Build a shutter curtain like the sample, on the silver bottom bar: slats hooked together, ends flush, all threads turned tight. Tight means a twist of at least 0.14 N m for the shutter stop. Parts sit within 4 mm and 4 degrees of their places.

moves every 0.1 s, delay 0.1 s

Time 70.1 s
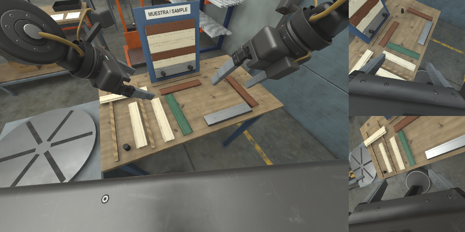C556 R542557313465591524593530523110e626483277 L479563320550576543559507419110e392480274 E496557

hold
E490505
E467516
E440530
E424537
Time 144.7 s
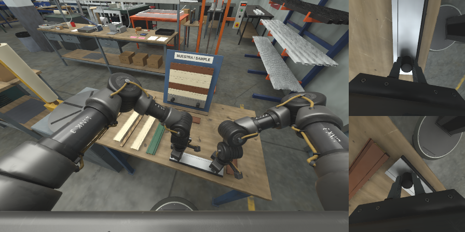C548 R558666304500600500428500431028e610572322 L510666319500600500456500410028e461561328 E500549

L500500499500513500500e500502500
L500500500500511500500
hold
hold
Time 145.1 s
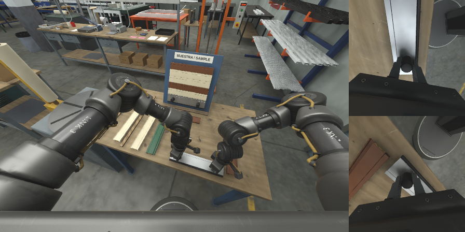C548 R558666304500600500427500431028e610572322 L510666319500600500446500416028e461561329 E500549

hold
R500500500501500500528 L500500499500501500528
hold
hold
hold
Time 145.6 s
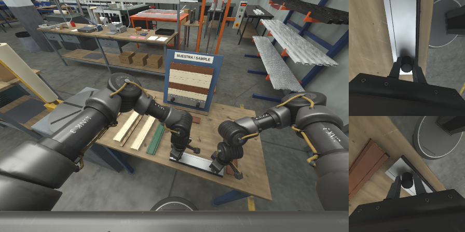C548 R558666304500600500427500431039e610572322 L510666318500600500446500416034e461561328 E500549

L500499500500500500500
hold
hold
hold
R508494501499495499520
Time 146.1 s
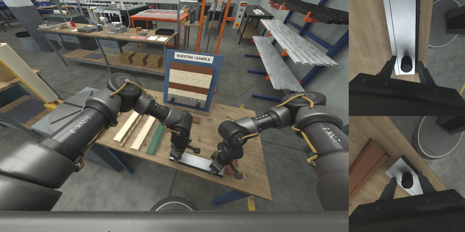C548 R558666304500600501427500431056e610572322 L510666318500600500446500416056e461561329 E500549

R517490501499489497500
R531491502498481494500 L500500500
R542496502497474492500e519487491
R550498503497469491500e522486488
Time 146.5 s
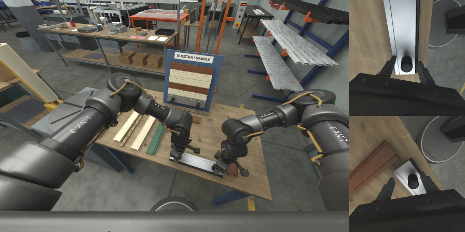C548 R565663304504600499439502421074e614568321 L510666318500600500445500416056e461561329 E500549

R551498503497468490500e524490487
R551497504497467490500e522492485
R549498505497467490500
R542498508498467490500e513490491
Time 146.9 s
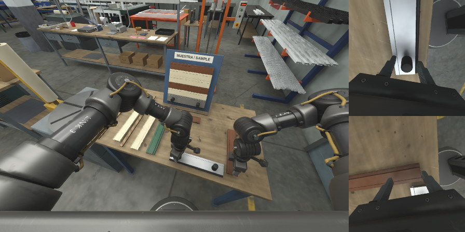C548 R586662306518598500480504402076e624563315 L510666318500600500446500416056e461561329 E500549

R535498511500467490500e506489496
R523497515502467490500e498492503
R513497519503467490500
R501497523505467491500
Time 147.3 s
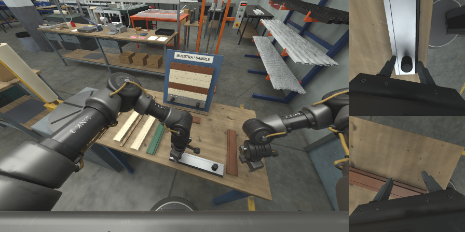C548 R600661311529595511527503404076e628560313 L510666319500600500446500416056e461561329 E500549

R493497526506467492500
R487498527507467492500
R485498528507467493500
R484498527507468493500e502505498
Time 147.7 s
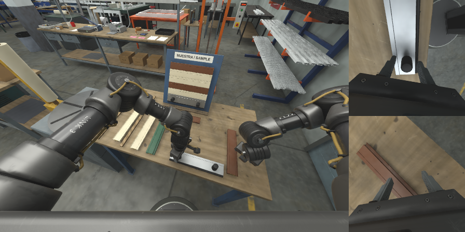C548 R599660321530590533569504428076e624562316 L510665318500600500446500416056e461561329 E500549

R486497525506470493500e517508488
R488498520505475495500
R492498514504482496500e528513476
R496498508503490498500
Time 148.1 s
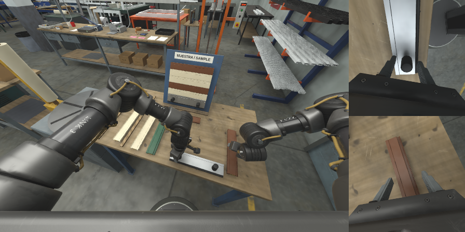C548 R593659331520584551593501463076e629565311 L510666318500600500445500416056e461561328 E500549

hold
hold
hold
hold
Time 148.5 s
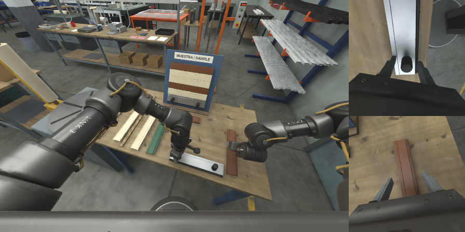C548 R591659333517582554596500471076e633567307 L510666318500600500446500416056e461561329 E500549

hold
R500506500
R500514500
R499519499
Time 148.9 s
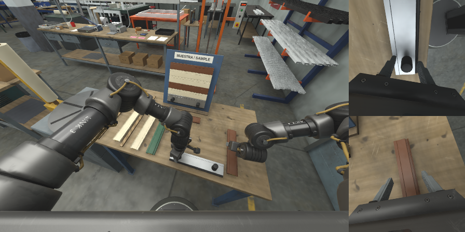C548 R591660333517582554596500471076e634568307 L510666319500600500446500416056e461561329 E500549

R500521499
R499517500
R500512500500500500460
R499506499500500500460
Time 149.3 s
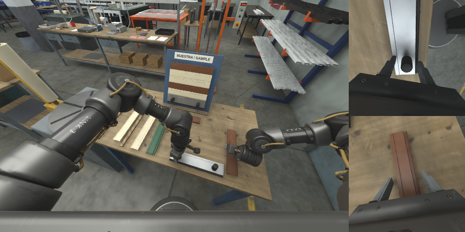C548 R592667333517582554596499471076e636574303 L510666318500600500445500416056e461561329 E500549

R499502499500500500460
R499500500500500501460
R500499500500500501490
R501500499500500500490
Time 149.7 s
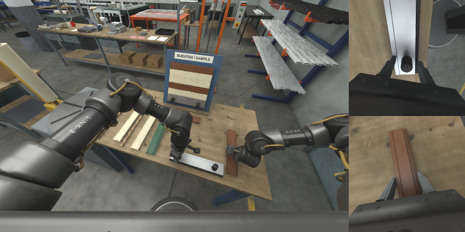C548 R591670333517582554596500471055e636575302 L510666318500600500446500416056e461561328 E500549

R500498500500499500490
R498489500500498500500
R495480500500496500500
R487481500500488500500
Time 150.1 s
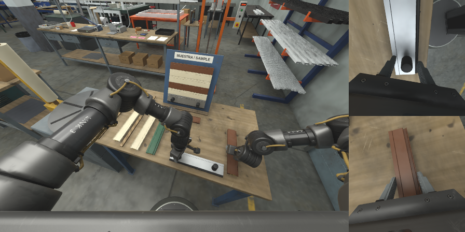C548 R591668333516582554596500472055e637574302 L510666318500600500446500416056e461561328 E500549

R479488501500479500500
R473493501500472500500
R470495502501468500500
R467497502501466501500e513503481
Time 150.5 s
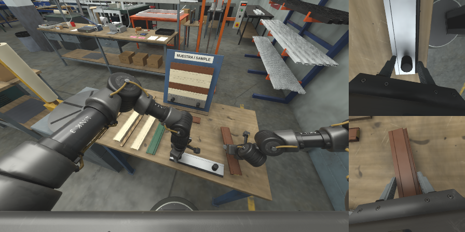C548 R585663333505583556600500492055e643572295 L510666318500600500446500416056e461561328 E500549

R467498501501466501500e506500490
R467499500501466501500
R467500499500466501500
R468500498500466500500
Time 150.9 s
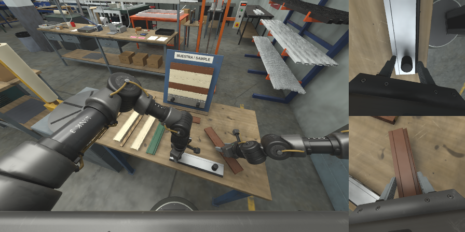C548 R572662333479582552592500538055e646573291 L510666318500600500446500416056e461561329 E500549

R469499498500466500500
R469500498500467500500
R469500498500467500500e484494523
R475506497500472500500e482497523
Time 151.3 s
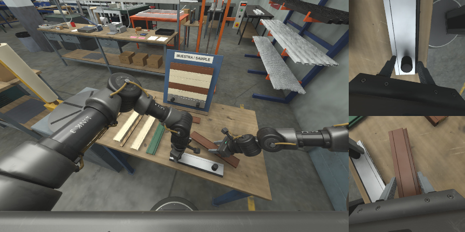C548 R557662332454582534559500581055e642572296 L510666318500600500446500416056e461561329 E500549

R481513498500479500500
R489517498500487500500
R496517499500495500517
R500512499
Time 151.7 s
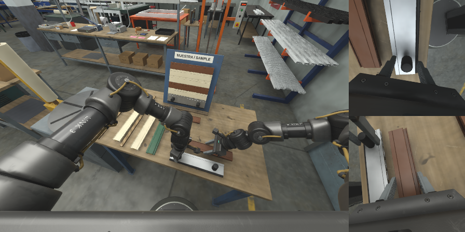C548 R549666331446582517530500595055e636572304 L510665318500600500446500416056e461561328 E500549

hold
R500500500500500500500
R500500500
hold
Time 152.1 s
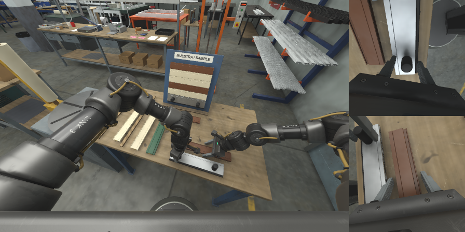C548 R549669331446582517529500596072e635575304 L510666319500600500446500416056e461561329 E500549

hold
hold
R499490498500500499500 L493494501500497499500
R495481495499500498517 L484488502500492497500
R483478486498500494500 L470486505501485494500
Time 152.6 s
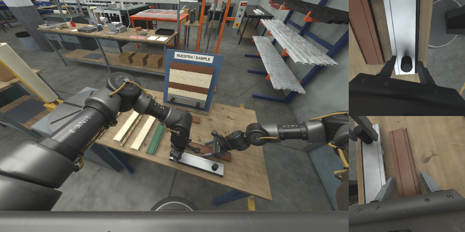C548 R549668331446582517529500596072e635574304 L509665319501600500447501415056e459560329 E500549

R471482475496500489500 L458488508501480491500
R464487469495500485500 L449489510501476489500
R463492469495500484500e433484550 L446489511501475489500
R469496474496500487500e434484543 L446489510502474489500
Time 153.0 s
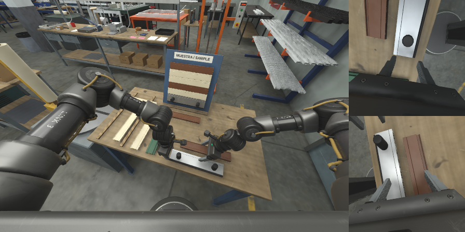C548 R541661324455588514529500596089e624568314 L496660321509600503467506406056e434558331 E500549

R479498480497500490500 L448489510502474490500
R491499488 L449489509501475490500
L449489510501475489500
R501500499 L447489511501474489500e424499458
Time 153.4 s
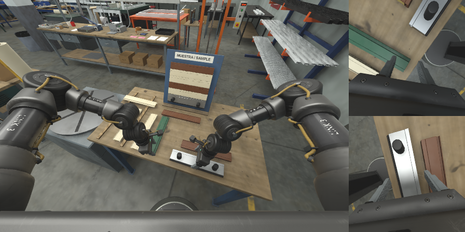C548 R531659314470595509529500596089e603563327 L475655325522597511505511401056e402558323 E500549

L446489511502474489500
L445488512502474489500
L446489511501475490500
L447489511501475490500
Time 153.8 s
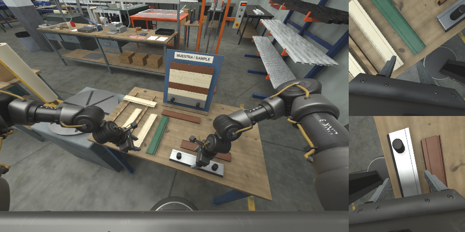C548 R530659313471595509529500596089e603563327 L450650330532591525546509412056e372558303 E500549

L451490510502476490500
L460492508501481492500e472497457
L470494506501486494500
L484496504501493497500
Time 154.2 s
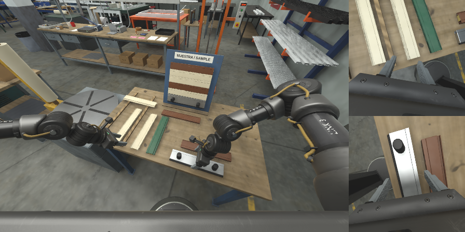C548 R530659314471595509529500596089e603563327 L429646333534586538573501432056e356558281 E500549

hold
hold
R500500500
hold
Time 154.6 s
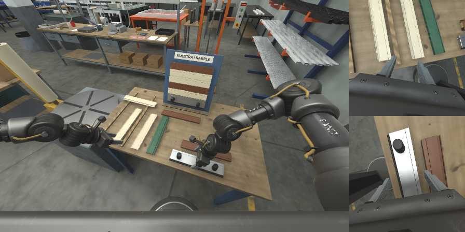C548 R530659313471595509529500596089e603563327 L425645334534585541577500437056e353558277 E500549

hold
R499507500
R499514500
R500520499
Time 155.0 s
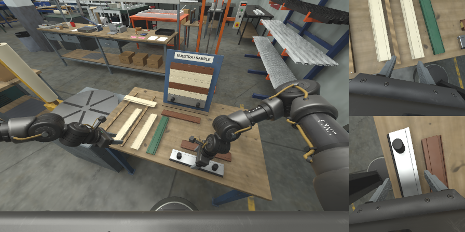C548 R530660314471595509529500596089e603564327 L425645334533585541577500437056e354558277 E500549

R500520499
R500517500
R500513500500500500460
R500507500500500500460 L500500500
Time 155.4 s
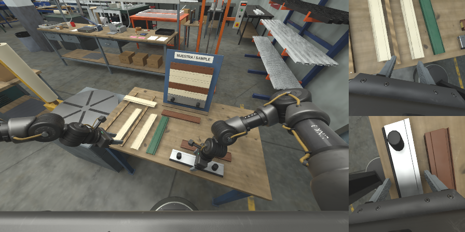C548 R530669313471595509529500596089e602571326 L425645334533585541577500436056e353558277 E500549

R500502500500500500460
R500499500500500500460
R500499500500500500460
R500500500500500500490
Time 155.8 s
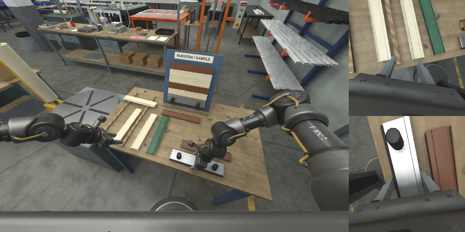C548 R530670313471595509529500596069e603573325 L425645334533585541577500436056e354558277 E500549

R500498500500501500490
R501489501500502500490
R504480503500504500500
R514480510500514500500
R524485517500524500500e516483495
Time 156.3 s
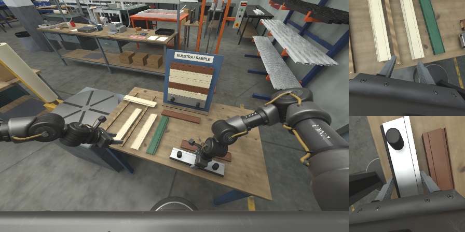C548 R531666314471595510532500595069e603570326 L425645334533585541577500436056e354558277 E500549

R531491521500530500500e518486493
R533496523500532500500e516490492
R533500522500533499500
R533499523500533499500
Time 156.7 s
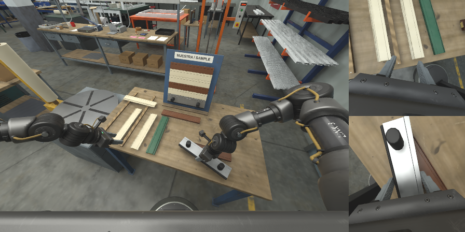C548 R542662322477595520567501575069e611564323 L425645334533585541577500436056e353558277 E500549

R533499522500533500500
R533499522501533500500
R533499521501533500500
R533499521500532500500e503491498
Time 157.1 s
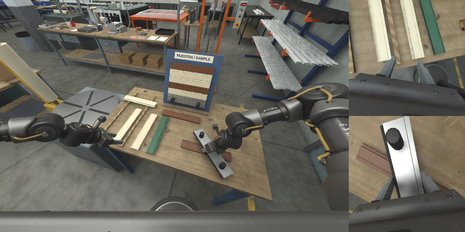C548 R556662332489595529594500535069e616563321 L425645334533585541577500436056e354558277 E500549

R534499521500533500500
R533498520500533499500
R533499519500533499500
R533499520500533500500
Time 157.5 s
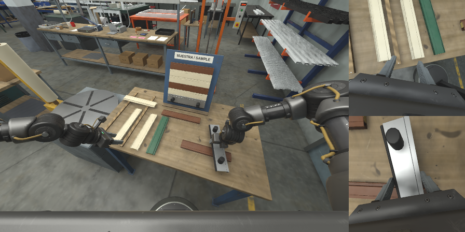C548 R569663341504595531599500488069e618560320 L425645334533585541577500437056e354558277 E500549

R533499520500533500500
R533498519500532500500
R532498519500532500500e499496501
R532499518500532500500
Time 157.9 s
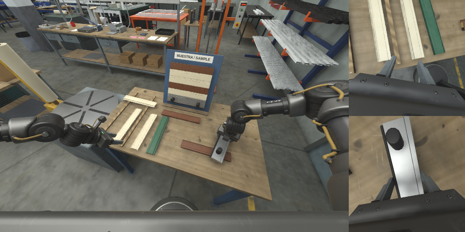C548 R583663349517595525582500443069e619560319 L425645334533585541577500436056e353558277 E500549

R532498519500533499500
R532499519500533499500
R532499519501533500500
R532499517501532500500
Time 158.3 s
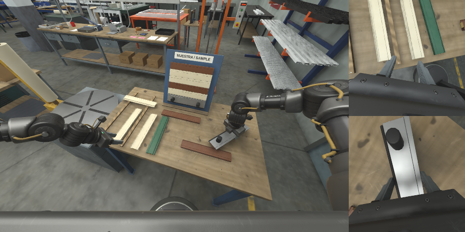C548 R596662357527595514547499412069e617560320 L425645334533585541577500436056e354558277 E500549

R531498518500532500500
R529499517500531500500
R524507514501526499500
R517515510501518499500
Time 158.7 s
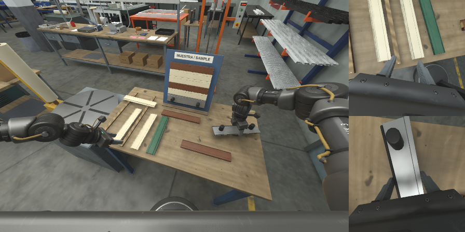C548 R609662365530595500502500400069e614563322 L425645334533585541577500437056e353558277 E500549

R509517506500509500500
R504515502500503500516
R500509500
hold
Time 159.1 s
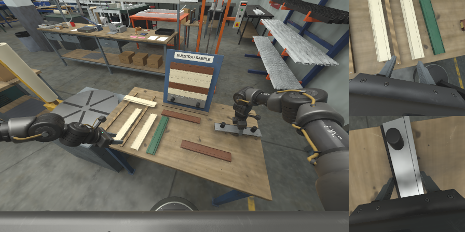C548 R614669368530595495484500401069e609570323 L425645334533585541577500437056e353558277 E500549

hold
hold
hold
hold
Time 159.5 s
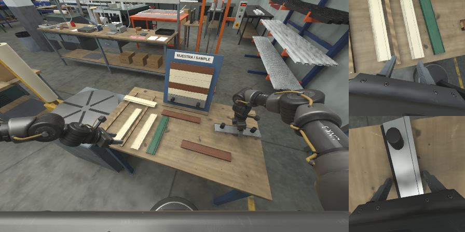C548 R614670368530595495485500401085e609570323 L425645334533585541577500436056e354558277 E500549

hold
L501503510500497500460
L503507523501494500460
L506512537502491499460
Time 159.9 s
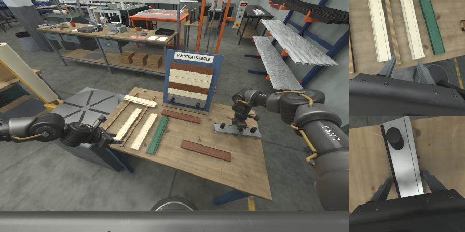C548 R614670368530595495485500401085e609570324 L425646336533585541578500438052e354558278 E500549

L507515547502488499462
L507517553502486499500
L507517555503486499500e528512536
L507517554503486499500e529512534
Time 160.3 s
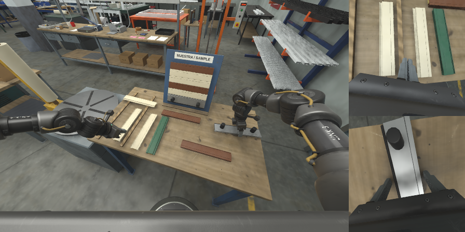C548 R614670368530595495485500401085e609570323 L427651351528584547586500448002e362562291 E500549

L506516551503487499500e530512531
L505514541502489499500
L504509530502492499500
L501504515
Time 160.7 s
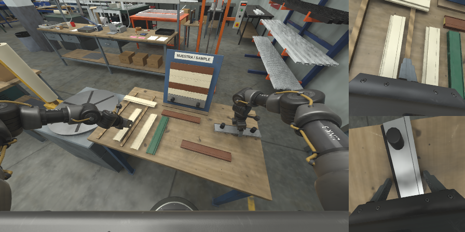C548 R614670368530595495485500401085e608570323 L430658373520582554594500465000e374568304 E500549

L500500505501498500500
hold
hold
L500508500
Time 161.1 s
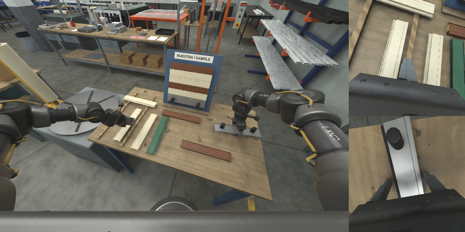C548 R614670368530595495485500401085e609570323 L430659379517581556596500471000e376569306 E500549

L499516500
L499520499
L499516500
L500509500
